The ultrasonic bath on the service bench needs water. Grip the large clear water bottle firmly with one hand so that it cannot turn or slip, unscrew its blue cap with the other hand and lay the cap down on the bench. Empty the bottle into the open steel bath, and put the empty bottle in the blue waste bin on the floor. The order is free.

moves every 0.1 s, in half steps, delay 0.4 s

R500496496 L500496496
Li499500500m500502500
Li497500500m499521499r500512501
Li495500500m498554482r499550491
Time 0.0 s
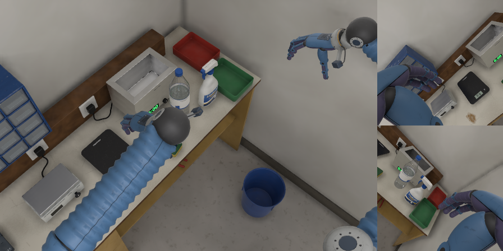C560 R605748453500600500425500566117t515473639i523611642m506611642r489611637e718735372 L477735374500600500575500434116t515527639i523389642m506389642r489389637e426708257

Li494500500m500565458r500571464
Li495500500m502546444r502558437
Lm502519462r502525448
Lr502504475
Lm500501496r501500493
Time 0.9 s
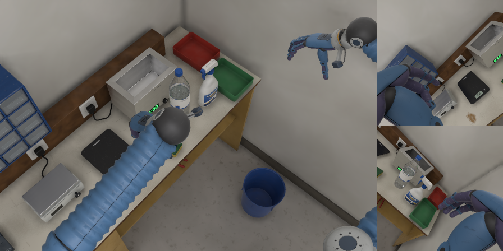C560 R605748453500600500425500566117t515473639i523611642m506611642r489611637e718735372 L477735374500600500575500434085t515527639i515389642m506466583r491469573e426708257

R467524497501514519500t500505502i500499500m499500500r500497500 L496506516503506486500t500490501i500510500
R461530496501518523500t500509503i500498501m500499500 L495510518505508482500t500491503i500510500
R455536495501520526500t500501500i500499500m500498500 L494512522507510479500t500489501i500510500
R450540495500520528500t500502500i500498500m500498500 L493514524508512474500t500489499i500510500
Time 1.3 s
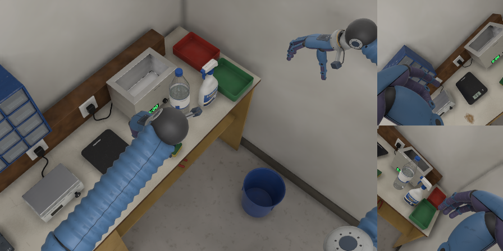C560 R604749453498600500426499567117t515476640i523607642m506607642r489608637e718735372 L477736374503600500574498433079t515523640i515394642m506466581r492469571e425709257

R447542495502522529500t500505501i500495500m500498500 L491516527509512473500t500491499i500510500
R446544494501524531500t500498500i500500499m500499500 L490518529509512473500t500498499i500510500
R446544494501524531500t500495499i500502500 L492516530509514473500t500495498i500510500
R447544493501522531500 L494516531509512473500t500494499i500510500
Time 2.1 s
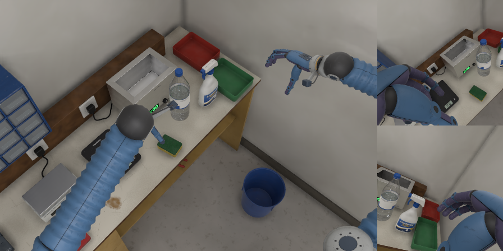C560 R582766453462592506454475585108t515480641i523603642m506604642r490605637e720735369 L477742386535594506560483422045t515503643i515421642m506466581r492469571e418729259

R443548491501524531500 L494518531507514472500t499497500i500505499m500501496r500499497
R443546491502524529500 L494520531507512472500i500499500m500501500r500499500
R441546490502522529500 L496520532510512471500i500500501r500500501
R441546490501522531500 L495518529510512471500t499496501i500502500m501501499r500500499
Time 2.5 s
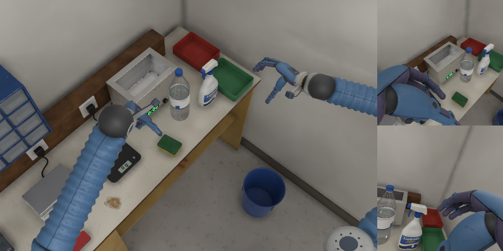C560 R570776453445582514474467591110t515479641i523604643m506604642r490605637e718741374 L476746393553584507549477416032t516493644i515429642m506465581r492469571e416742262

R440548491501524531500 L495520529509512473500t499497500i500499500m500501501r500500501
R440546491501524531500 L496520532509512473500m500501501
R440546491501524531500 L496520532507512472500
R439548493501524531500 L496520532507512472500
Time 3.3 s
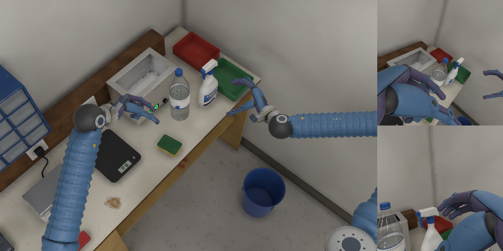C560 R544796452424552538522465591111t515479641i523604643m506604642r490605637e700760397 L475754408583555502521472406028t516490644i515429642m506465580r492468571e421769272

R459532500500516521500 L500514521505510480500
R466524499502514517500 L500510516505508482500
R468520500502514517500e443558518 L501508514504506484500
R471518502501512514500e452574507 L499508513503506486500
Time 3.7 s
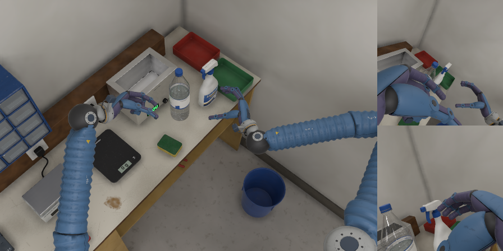C560 R531806452422535551543471586111t515479641i523604643m506604642r490605637e681772410 L475758415593538496506475403028t516489644i515429642m506465580r492468571e427781280

R475518504499510513500e464582498 L499508513505506487500
R477516503499510513500e467584493 L499506513504506489500
R477516503502510513500e464582491 L500506512502506488500
R471520506503512515500e456598484 L499506513503506486500
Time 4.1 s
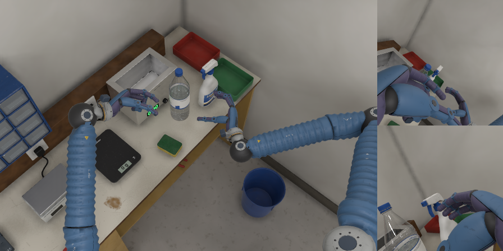C560 R523811453423523560556478580111t515479641i523604643m506604642r490605637e668782416 L475761420596525491497478403028t516489644i515429642m506465580r492468571e433788286

R461526512502516522500e439632470 L500514521505508482500e540506539
R461530517500520525500e431644459 L501514523506508481500e539494545
R467528518501518523500e434632453 L499514522505508482500e539490541
R475518516501514519500e444604457 L498508515504506484500e535488536
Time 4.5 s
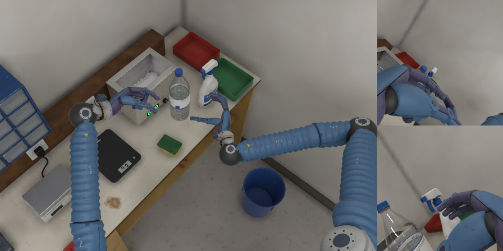C560 R518815455426516565564484576111t515479641i523604643m506604642r490605637e661799415 L475762423598516487491481402028t516489644i515429642m506465580r492468571e438791291

R481512512501512514500e453580462 L503506511502506488500e531488531
R489504507501508510500e466554474 L502500504502504492500e523486525
R495500501 L501498498
R498496499502502501500
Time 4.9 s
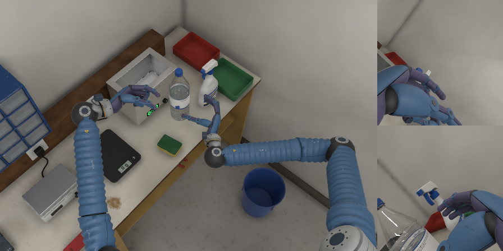C560 R511821459433505574574495567111t515479641i523604643m506604642r490605637e649825407 L474765428598504482483486402028t516489644i515429642m506465580r492468571e445791297

hold
L502496497
hold
hold
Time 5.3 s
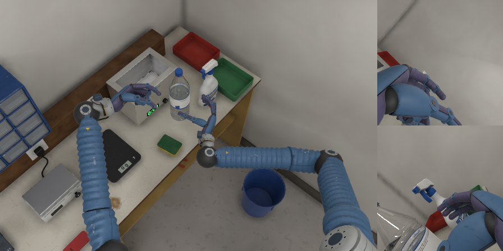C560 R508824462437501578578500563111t515479641i523604643m506604642r490605637e642837402 L475766430598498479479489403028t516489644i515429642m506465580r492468571e448790301

R500494496 L501494494
R501492494 L502492492
hold
R500494496
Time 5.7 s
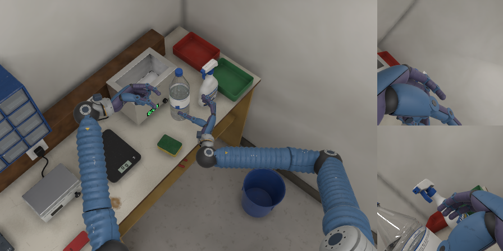C560 R508823462438500578578500562111t515479641i523604643m506604642r490605637e642837402 L475766430598498479479489403028t516489644i515429642m506465580r492468571e448790301

L500496496
hold
hold
R493496505e491512492
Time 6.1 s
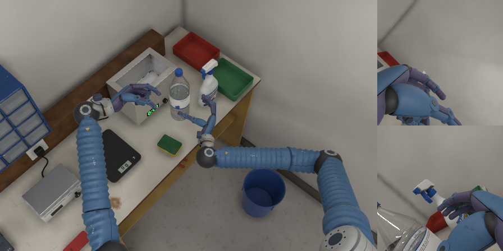C560 R508823461438500578578500562111t515479641i523604643m506604642r490605637e642837402 L475766430598498479479489403028t516489644i515429642m506465580r492468571e447790300

R481496521e475530483
R468500537e458546474
R459502548e442558465
R453500554e430562460
R451500557e420560459
R449500554e414554458
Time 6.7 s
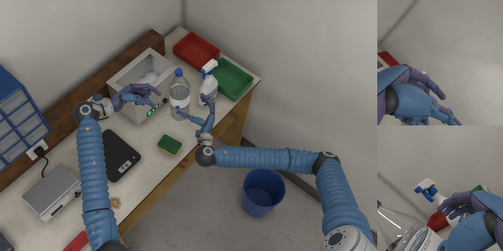C560 R506823464437500578578500563111t515479641i523604643m506604642r490605637e640840400 L475765430598498479479489403028t516489644i515429642m506465580r492468571e447790300

R450498547i500501500e412548457
R457496535t500504500i500497500m500497500r500496500e418542458
R467496522i500496500e431534463
R480496511e453522473
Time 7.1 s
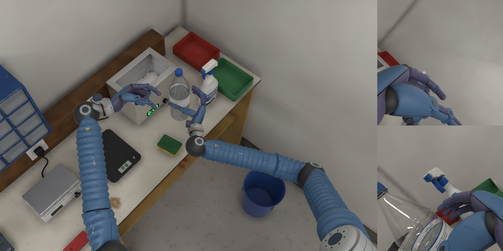C560 R497824475437500578578500563111t515479641i523604643m506604642r490605637e626852393 L475766430598498479479489403028t516489644i515429642m506465580r492468571e447790300

Rt500504501m500498500
Rt499500500i500499500m500499500
R499494497t499500500i500501500 L502496497
Rt500503500i500501500m500497500r500496500
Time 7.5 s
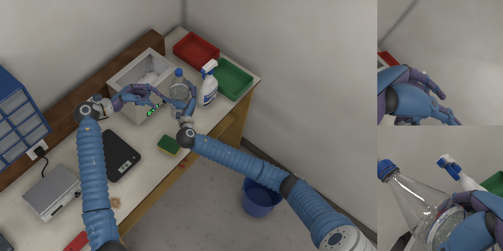C560 R488825484437500578578500563104t515482641i523602643m506601642r490602637e610860385 L475766430598498479479489403028t516489644i515429642m506465580r492468571e447790300

Rm500495500r500495500
R499496497t500503502m500495500r500495500
Rt500502501m500495500r500495500
Rt500501502m500495500r500495500
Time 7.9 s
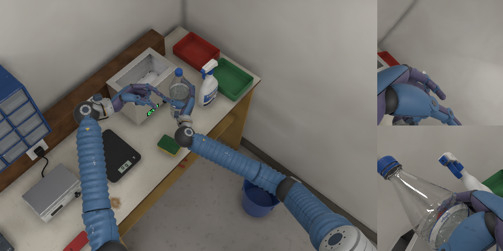C560 R487825485437500578578500563102t515484641i523601642m506600642r490601637e608861383 L475766430598498479479489403028t516489644i515429642m506465580r492468571e447790300

Rm500495500r500495500 L500496496
Rt500503499m500495500r500501500
Rt500498499m500495500r500501500
Rt500497498m501500500
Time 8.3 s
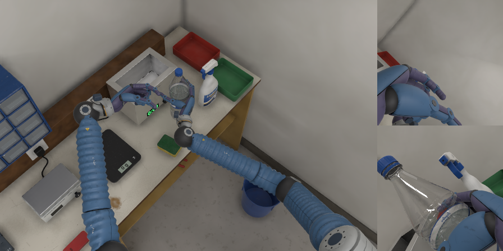C560 R486825485437500578578500563096t515488643i523602642m506594642r490595637e608861383 L475766430598498479479489403028t516489644i515429642m506465580r492468571e447790300

Rt500499501
Rt500505500m500501500
Rt500507499
hold
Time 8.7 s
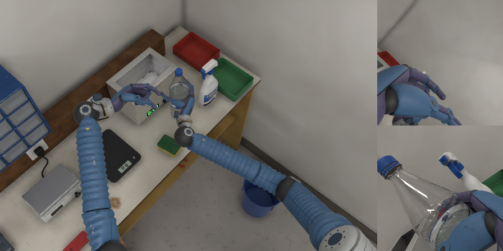C560 R487825485437500578578500563091t515489643i523602642m506588642r490594637e608861383 L475766430598498479479489403028t516489644i515429642m506465580r492468571e447790300

hold
Rt500499499
hold
Rt500503497
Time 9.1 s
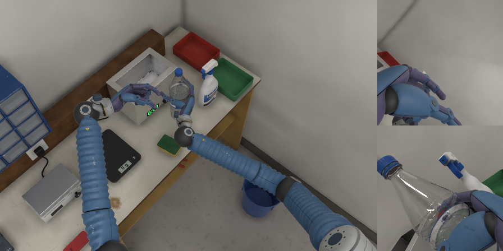C560 R486825485437500578578500563089t515492643i523602642m506590642r490594637e608861383 L475766430598498479479489403028t516489644i515429642m506465580r492468571e447790300

Rt500510504i500495500m500497499
Rt501526509i499486502m500493499
Rt501535506i499479501m500488498r500495500
Rt501529502i499481501m500487498r500492500
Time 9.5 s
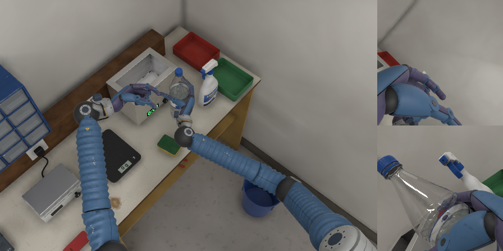C560 R486825485437500578578500563096t515487642i523603642m506591642r490595637e608861383 L475766430598498479479489403028t516489644i515429642m506465580r492468571e447790300

Rt500525501r500492500
Rr500492500
Ri499484501
Rt501531503i499485501m500489498r500493499
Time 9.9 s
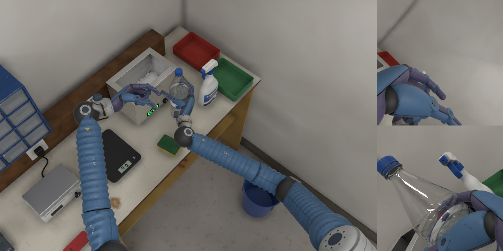C560 R486825485438500578578500562078t515500647i523598642m506589642r490594637e607861383 L475766430598498479479489403028t516489644i515429642m506465580r492468571e447790300

hold
hold
R502480497500496500500
R501464494498492499500
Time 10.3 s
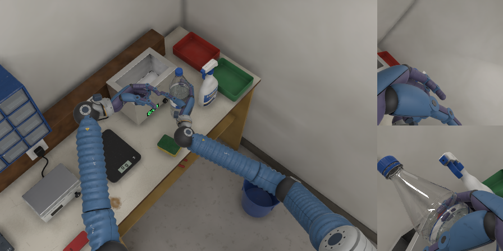C560 R486825485438500578578500562084t514494645i522598641m506589642r489594638e607861383 L475766430598498479479489403028t516489644i515429642m506465580r492468571e447790300

R503444483497486498500i500483502m500488498
R503434470495482497500e528482520
R505434450495478497500e539482520
R504440436495476497500t504528503r501492500e542486515
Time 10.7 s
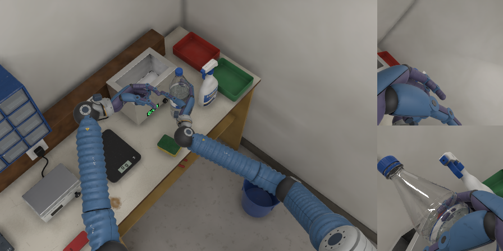C560 R486824485437500577577500563082t513496645i522598641m505589642r489594637e608861383 L475766430598498479479489403028t516489644i515429642m506465580r492468571e447790300

R503456426494476494500e542490510
R502466420494476494500e542492508
R503474419494476494500e543492506
R502476416493476496500e541492505
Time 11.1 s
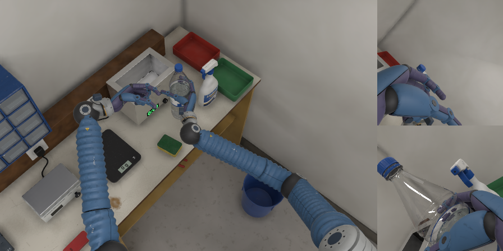C560 R486814479428503569569502572082t512497645i522598642m505589642r489595637e614859386 L475766430598498479479489403028t516489644i515429642m506465580r492468571e447790300

R502478416494476494500e538490506
R500478415494476494500e535490506
R501480418494476494500e533488507
R501480418494478494500e532486509
